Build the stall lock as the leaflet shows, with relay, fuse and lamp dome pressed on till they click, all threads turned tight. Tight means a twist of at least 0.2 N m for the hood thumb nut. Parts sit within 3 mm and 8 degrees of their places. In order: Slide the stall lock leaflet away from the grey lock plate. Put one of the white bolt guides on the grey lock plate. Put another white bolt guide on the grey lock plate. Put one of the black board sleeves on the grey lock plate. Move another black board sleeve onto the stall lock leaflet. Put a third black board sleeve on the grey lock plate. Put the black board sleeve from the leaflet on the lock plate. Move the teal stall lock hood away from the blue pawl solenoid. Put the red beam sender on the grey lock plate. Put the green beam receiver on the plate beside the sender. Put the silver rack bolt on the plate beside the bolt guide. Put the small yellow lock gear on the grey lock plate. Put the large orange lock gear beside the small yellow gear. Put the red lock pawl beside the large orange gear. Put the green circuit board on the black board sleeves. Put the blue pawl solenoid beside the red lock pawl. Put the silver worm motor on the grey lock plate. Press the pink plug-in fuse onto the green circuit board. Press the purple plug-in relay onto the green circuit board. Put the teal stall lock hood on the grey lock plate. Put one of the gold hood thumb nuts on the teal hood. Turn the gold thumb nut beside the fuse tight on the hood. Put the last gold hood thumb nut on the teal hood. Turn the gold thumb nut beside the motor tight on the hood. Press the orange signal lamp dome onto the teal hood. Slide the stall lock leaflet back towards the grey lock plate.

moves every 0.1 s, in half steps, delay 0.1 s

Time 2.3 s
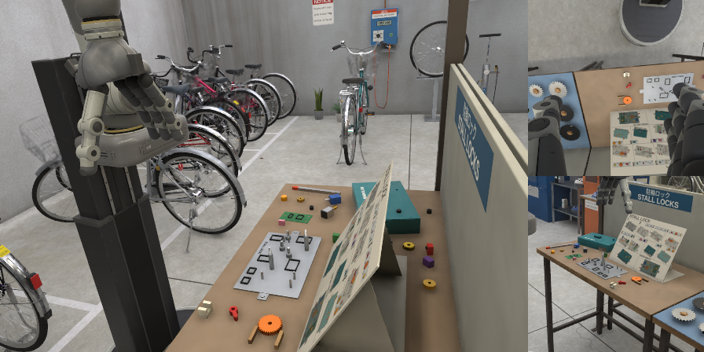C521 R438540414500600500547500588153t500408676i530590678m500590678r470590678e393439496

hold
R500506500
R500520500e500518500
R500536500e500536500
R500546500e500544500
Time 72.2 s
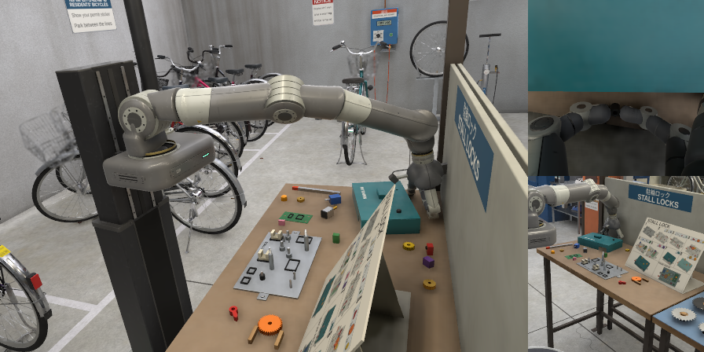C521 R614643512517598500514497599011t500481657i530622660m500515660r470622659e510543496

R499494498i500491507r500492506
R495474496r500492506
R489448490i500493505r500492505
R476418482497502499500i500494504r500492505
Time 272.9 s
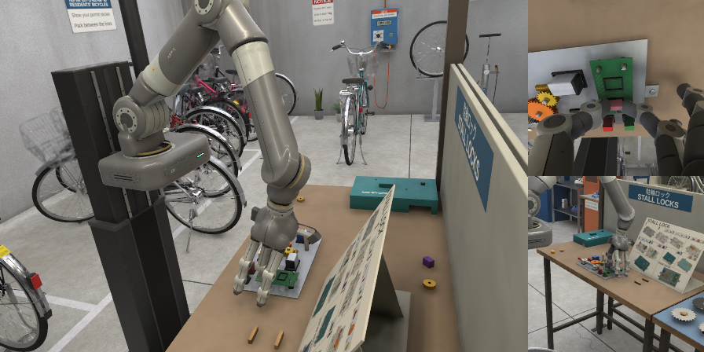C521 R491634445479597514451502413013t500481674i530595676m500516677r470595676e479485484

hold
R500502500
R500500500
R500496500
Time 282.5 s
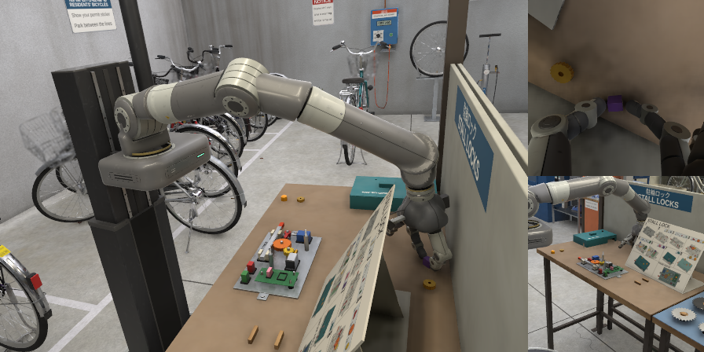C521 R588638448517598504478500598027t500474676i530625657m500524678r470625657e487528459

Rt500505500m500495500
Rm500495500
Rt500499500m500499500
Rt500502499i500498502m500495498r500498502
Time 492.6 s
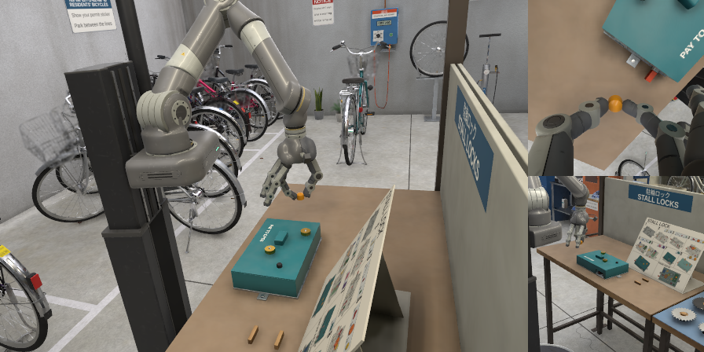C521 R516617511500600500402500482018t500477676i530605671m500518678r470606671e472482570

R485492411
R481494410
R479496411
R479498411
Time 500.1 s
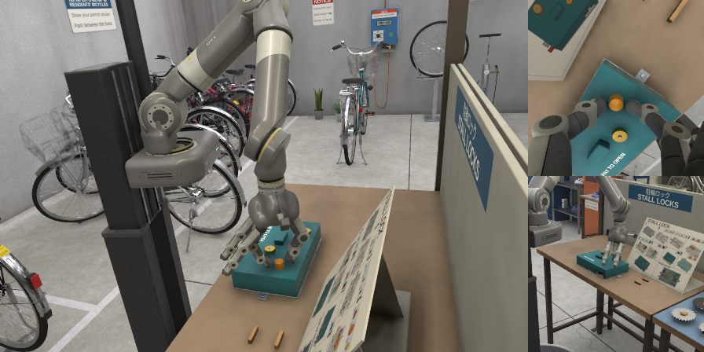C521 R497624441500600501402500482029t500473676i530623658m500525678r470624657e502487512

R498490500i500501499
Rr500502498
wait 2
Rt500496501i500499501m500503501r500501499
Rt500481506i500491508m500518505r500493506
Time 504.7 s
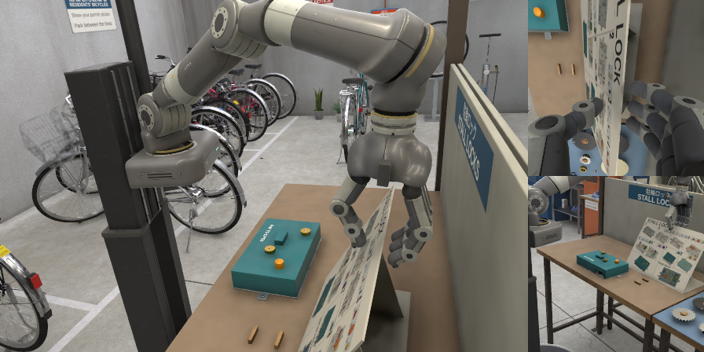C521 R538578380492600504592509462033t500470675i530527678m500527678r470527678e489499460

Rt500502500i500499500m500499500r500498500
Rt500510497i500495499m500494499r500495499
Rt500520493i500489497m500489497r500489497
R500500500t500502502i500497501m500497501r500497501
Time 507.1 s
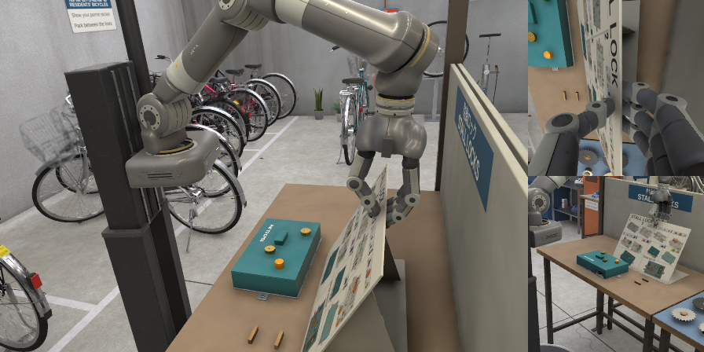C521 R548579409491600503592509463000t500487676i530508678m500510678r470512678e492485480

R504498518
hold
hold
hold
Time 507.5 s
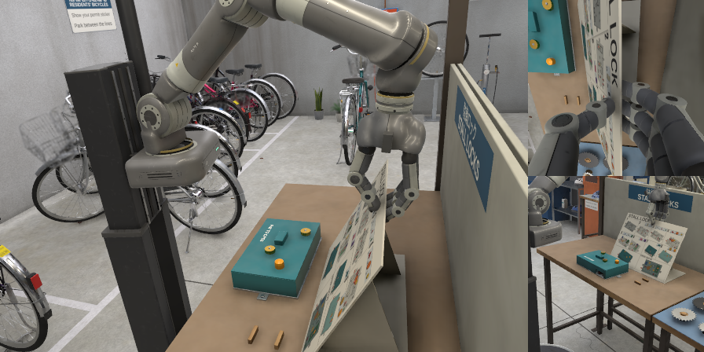C521 R548579413491600503592509463000t500487676i530508678m500510678r470512678e492484483

Rt500507497i500498499m500495498r500495498
R500498500t500502499i500499499m500498499r500498499
R500494500t500499500i500501500m500501500r500501500
R500486500t500498500i500502500m500502500r500502500
R500474500t500497500i500503500m500503500r500504500
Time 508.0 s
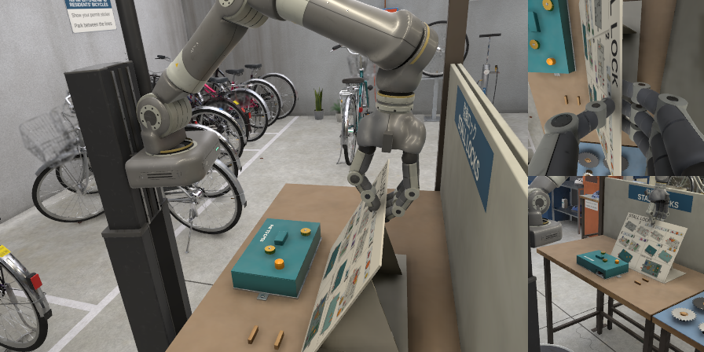C521 R548579413491600503592509463001t500486676i530509678m500511679r470513678e492484482

R500462500t500496500i500504500m500504500r500504500
R500454500t500488500i500513500m500514499r500511500
R498452500t500483500i500518500m500519499r500516500
R498470500i500516500m500517499r500513500
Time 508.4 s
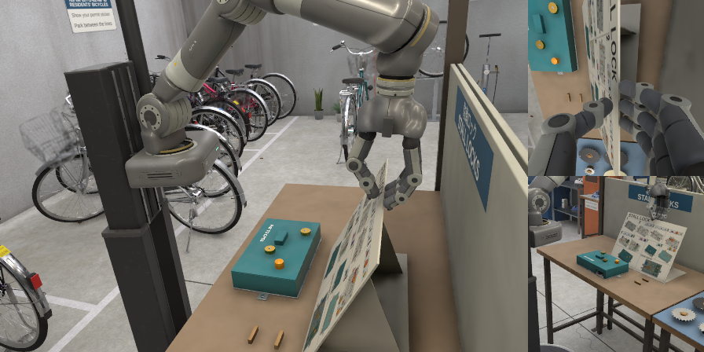C521 R549571412492600503592509462012t500482676i530515678m500516679r470518678e490482483

R500492500500500500500m500509500r500507500
Rm500502500
hold
R498496502t500496500i500504500m500503500r500504499
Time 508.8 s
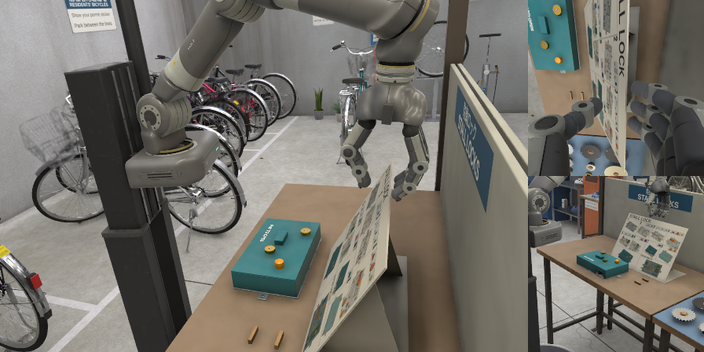C521 R548567412492600503592509462041t500468676i530530678m500532678r470530679e490481483

R493478506500500498500t500495500i500505500m500504500r500505499
R486456511499500496500r500505500
R477430517497500495500
R474416522496500493500
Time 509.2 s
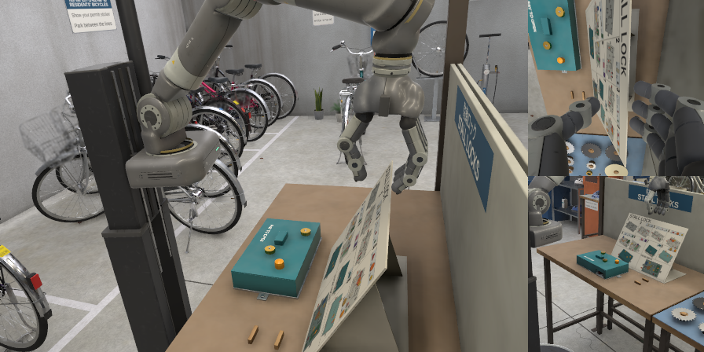C521 R547563414493600503592507462048t500464676i530534678m500535678r470534678e487478485

R474418524498500492500
R478432519499500494500
R486464511499500496500
R493494506
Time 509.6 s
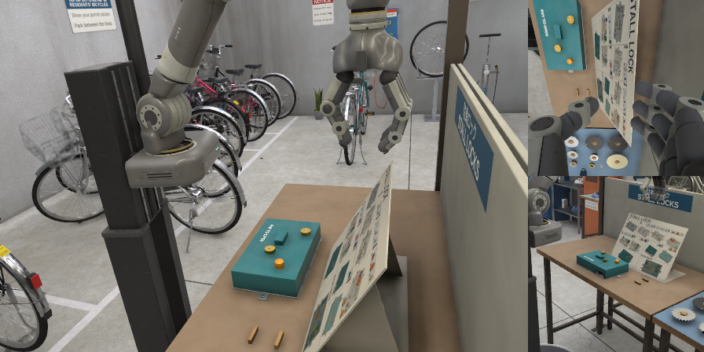C521 R542545418499600500593501462049t500463676i530535678m500535678r470535678e477468491

R498504502500500500500
hold
R498500500
hold
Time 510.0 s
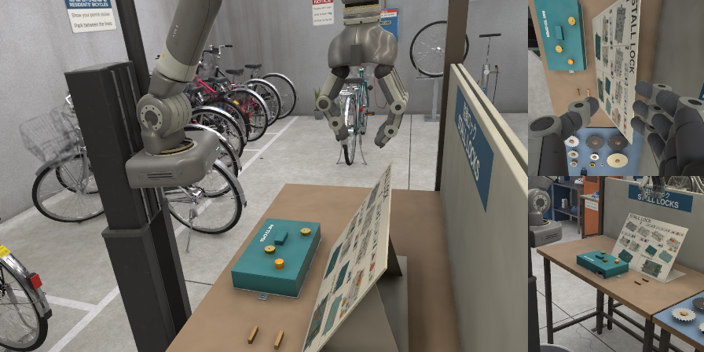C521 R541545419500600500593500462049t500463676i530535678m500535678r470535678e475466492

hold
hold
hold
hold
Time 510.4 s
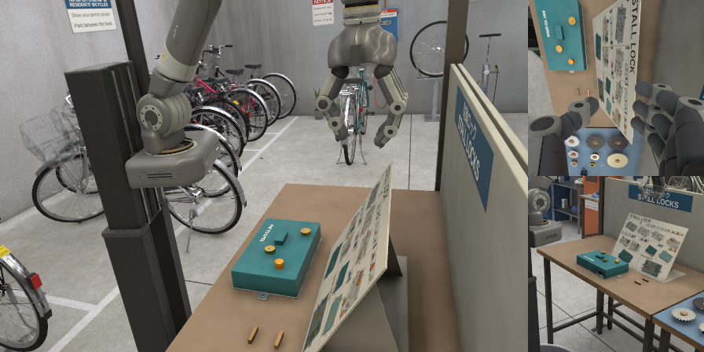C521 R541545419500600500593500462049t500463676i530535678m500535678r470535678e475466492

hold
hold
hold
hold
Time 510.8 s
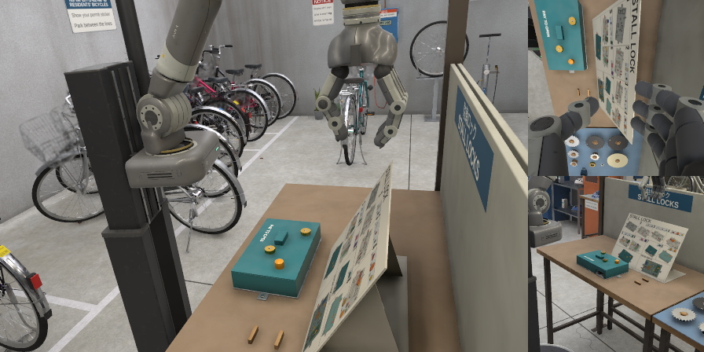C521 R541545419500600500593500462049t500463676i530535678m500535678r470535678e475466492

hold
hold
hold
hold
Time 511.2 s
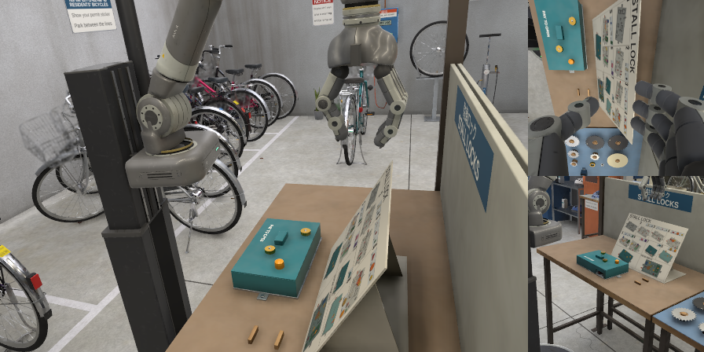C521 R541545419500600500593500462049t500463676i530535678m500535678r470535678e475466492

done
